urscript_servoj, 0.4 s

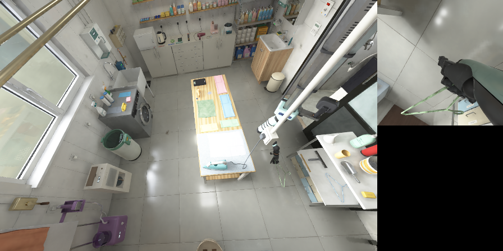R joints 0 -21 90 36 -30 -162, 293 -194 470, 67 -73 -14, -10 11 -99, 0, tips 54 100 78, 22 54 78, 5 52 81, -12 52 76, -29 49 72. Torso joints 78. Base. Camera -141 -1134 2382, -42 33 -84, 77 62 -14
servoj([0.0011, -0.3638, 1.5691, 0.6327, -0.5153, -2.8348])
rq_move(255)
set_thumb([0.054, 0.100, 0.078])
set_index([0.022, 0.054, 0.078])
set_middle([0.005, 0.052, 0.081])
set_ring([-0.012, 0.052, 0.076])
set_little([-0.029, 0.049, 0.072])
set_torso([0.078])
set_base([0.000, 0.000, 0.0000])

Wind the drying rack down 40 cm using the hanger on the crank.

servoj([0.0016, -0.3605, 1.5555, 0.6291, -0.5055, -2.8272])
set_index([0.022, 0.053, 0.078])
set_ring([-0.012, 0.051, 0.077])
set_little([-0.029, 0.049, 0.071])
set_torso([0.121])
